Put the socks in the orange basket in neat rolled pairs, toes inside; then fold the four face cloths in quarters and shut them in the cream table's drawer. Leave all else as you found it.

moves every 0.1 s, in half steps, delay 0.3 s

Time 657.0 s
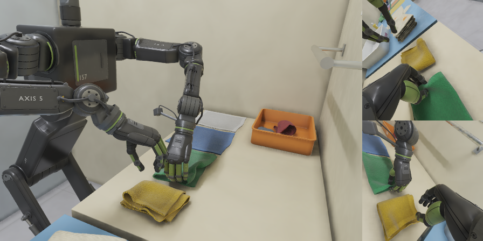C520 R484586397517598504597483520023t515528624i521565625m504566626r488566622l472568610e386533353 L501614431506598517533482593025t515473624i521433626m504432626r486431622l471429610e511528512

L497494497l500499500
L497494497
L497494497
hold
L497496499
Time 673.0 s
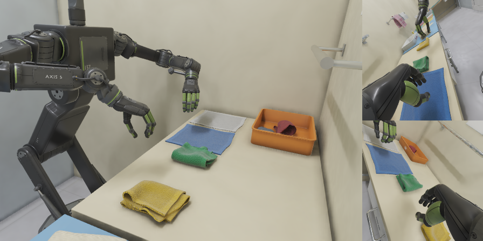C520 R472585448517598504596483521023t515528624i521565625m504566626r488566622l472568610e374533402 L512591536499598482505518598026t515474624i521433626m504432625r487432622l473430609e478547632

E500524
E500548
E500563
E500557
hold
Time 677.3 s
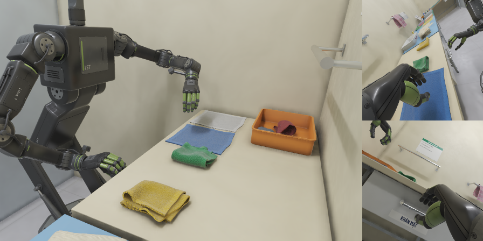C520 R449636469583556490552418477036t515521624i521572625m504573626r488573622l472575610e365583428 L512591536499598482505518598026t515474624i521433626m504432625r487432622l473430609e479547632

hold
R499498498
R498498496
hold
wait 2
R504502498
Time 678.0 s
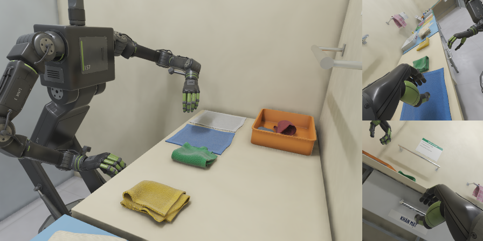C520 R449636468582556490553418477036t515521624i521572625m504573626r488573622l472575610e365583428 L512591536499598482505518598026t515474624i521433626m504432625r487432622l473430609e479547632

R507506497
R513508494
R516510491
R518512490
R518512492
R518512492
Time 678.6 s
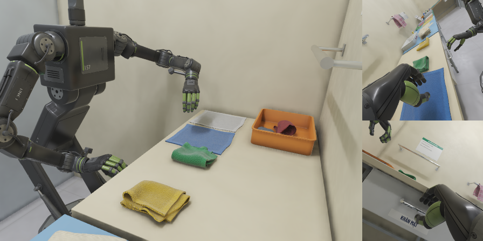C520 R452638468583556491553418477036t515521624i521572625m504573626r488573622l472575610e366583428 L512591536499598482505518598026t515474624i521433626m504432625r487432622l473430609e479547632

R518512490
R514510492
R509506496
R504502498
hold
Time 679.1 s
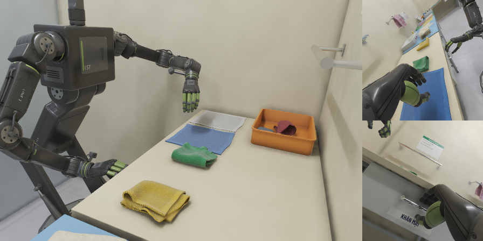C520 R457642465583556490553418477036t515521624i521572625m504573626r488573622l472575610e370585430 L512591536499598482505518598026t515474624i521433626m504432625r487432622l473430609e479547632

hold
Rt500506500i500495500m500494500r500495500l500496500
hold
Rt500505500i500495500m500494500r500495500l500496500
Rt500504500i500495500m500494500r500495500l500495500
Rt500504500i500495500m500494500r500495500l500495500
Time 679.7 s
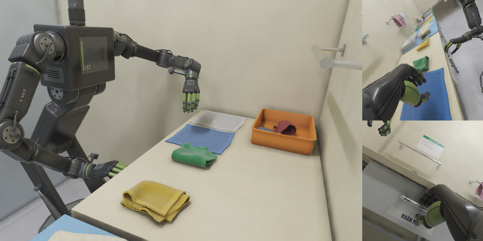C520 R458642465582556490553418477028t515525624i521568625m504568626r488569622l472572610e370585430 L512591536499598482505518598026t515474624i521433626m504432625r487432622l473430609e479547632

Rt500504500i500495500m500494500r500495500l500494500
Rt500504500i500495500m500494500r500495500l500494500
Rt500504500i500495500m500494500r500495500l500494500
Rt500505500i500495500m500494500r500495500l500494500
Rt500505500i500495500m500494500r500495500l500494500
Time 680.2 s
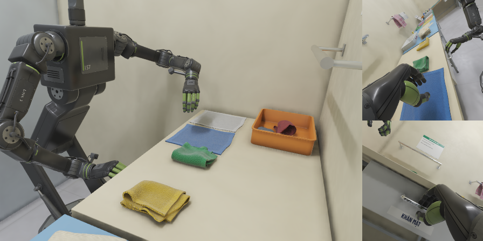C520 R458642465582556490553418477013t515531624i521561625m504559626r488561622l472564610e370585430 L512591536499598482505518598026t515474624i521433626m504432625r487432622l473430609e479547632

Rt500505500i500495500m500495499r500495500l501494500
Rt500505500i500494500r500495500l501495500
Ri499499500r500496500l500499499
Rt501515494i499491496m500496498r500493500l500497499
Rt504530485i498483491m500492496
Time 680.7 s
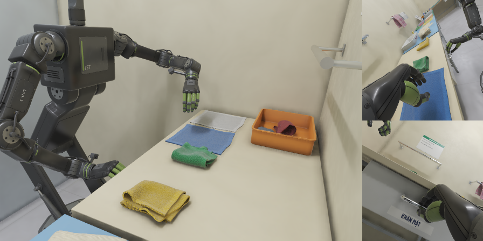C520 R458642465582556490553418477001t515537625i522555626m504551625r488554622l472556610e370585430 L512591536499598482505518598026t515474624i521433626m504432625r487432622l473430609e479547632

Rt506538477i498477488m501490494
Rl501496499
Rt505535479m500492495r501494497l500495499
Rt504534480
Rr501496497
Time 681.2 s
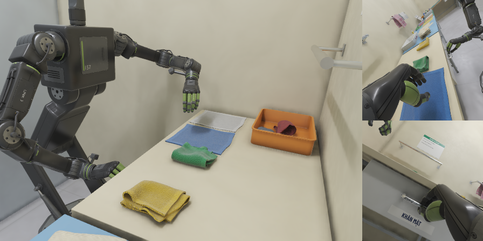C520 R458643465582556490553418478000t516543623i521553625m507548624r487547622l473555610e370586430 L512591535499598482505518598026t515474624i521433626m504432625r487432622l473430609e479547632

Rm501493496r501497498l499495498
hold
hold
R489492505
R485492506
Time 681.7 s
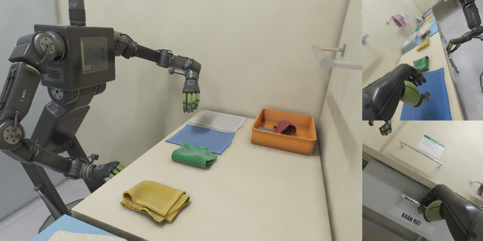C520 R458643465582556491553418478000t516542623i521552625m505546623r487545621l473554610e371585430 L512591535499598482505518598026t515474624i521433626m504432625r487432622l473430609e478547632

R478492510
R472492512
R467492514t505535479l500496499
R465492515e491498500
R467492514
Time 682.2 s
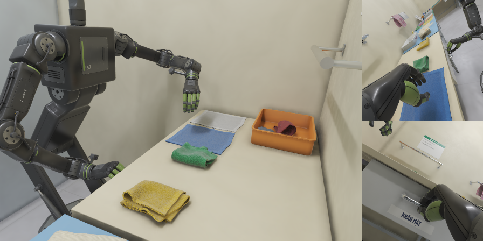C520 R457643465582556490553418478000t516542623i521552625m506546623r487545621l473554609e370585430 L512591535499598482505518598026t515474624i521433626m504432625r487432622l473430609e478547632

R472492512
R476494510
R480494509
hold
hold
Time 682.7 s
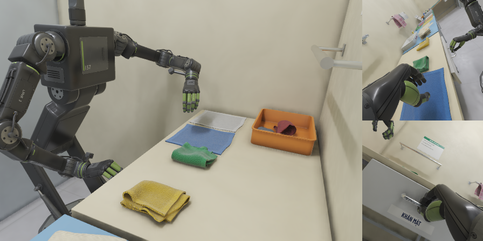C520 R451643468582556490553418478000t516543623i521552625m506546623r487545621l474554610e368585430 L512591535499598482505518598026t515474624i521433626m504432625r487432622l473430609e478547632

hold
R485492506
R480494509
R469494514
R458494518503500501500
R449494522503500503500
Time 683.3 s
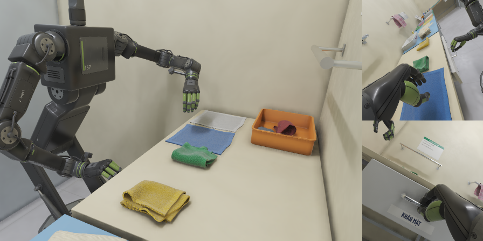C520 R450643468582556490553418478000t516543623i521552625m506546623r487545621l474554610e367585430 L512591535499598482505518598026t515474624i521433626m504432625r487432622l473430609e478547632

R447496523
R447496523503502503500
R444496522
R444496522503500503500
R444496522503500503500
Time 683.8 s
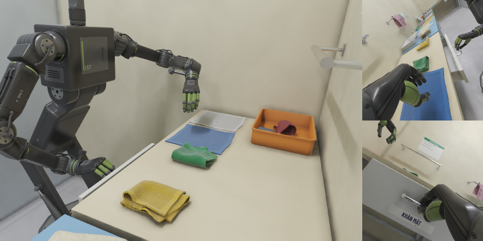C520 R442643472581557491555419478000t516543623i521552625m506546623r487545621l474554610e363585431 L512591535499598482505518598026t515474624i521433626m504432625r487432622l473430609e478547632

R446496521506500504500
R446496521506500504500t504534480r501497498l498496499e484496503
R444496522505502507500
R446496521505502507500
R448496520505500507500
